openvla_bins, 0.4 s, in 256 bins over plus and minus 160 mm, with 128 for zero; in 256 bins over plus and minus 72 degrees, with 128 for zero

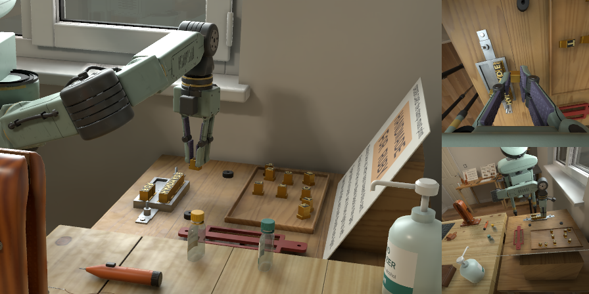R -52 17 1547, -3 95 31, 91 15 -39, 18. Base. Camera 585, 4 -95 -31

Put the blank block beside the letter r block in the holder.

70 138 113 129 111 122 29 128 128 128
